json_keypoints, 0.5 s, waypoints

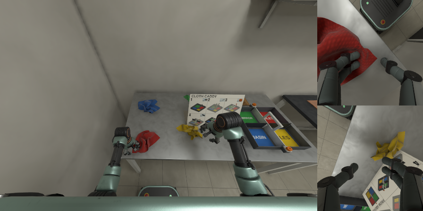R 427 -304 1002, 18 0 -98, 85 50 15, 50, tips 0 -34 145, 12 33 147, -12 33 147. L 395 185 820, -10 -10 -99, -70 72 -1, 43, tips 0 31 145, 12 -29 147, -12 -29 147. Base. Head 0 49. Camera 131 -1 1620, 66 0 -75, 0 -100 0
{"right": {"points": [405.8, -303.5, 1119.9, 397.5, -321.0, 996.4, 456.9, -286.2, 1007.1], "thumb": [0.0, -34.0, 145.4], "index": [11.5, 32.6, 146.8], "middle": [-11.5, 32.8, 147.1]}, "left": {"points": [406.3, 197.0, 939.2, 372.8, 207.4, 820.2, 416.6, 162.2, 820.5], "thumb": [0.0, 30.8, 145.2], "index": [11.5, -29.3, 146.7], "middle": [-11.5, -29.3, 146.7]}, "base": [0.0, 0.0, 0.000], "head": [0.000, 0.849]}

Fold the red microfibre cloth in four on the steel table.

{"right": {"thumb": [0.0, -34.1, 145.4], "index": [11.5, 32.7, 146.7], "middle": [-11.5, 32.9, 147.1]}, "left": {"points": [406.9, 197.6, 936.1, 377.0, 204.7, 817.1, 414.2, 166.3, 817.5], "thumb": [0.0, 25.8, 145.2], "index": [11.5, -24.3, 146.7], "middle": [-11.5, -24.6, 147.0]}}
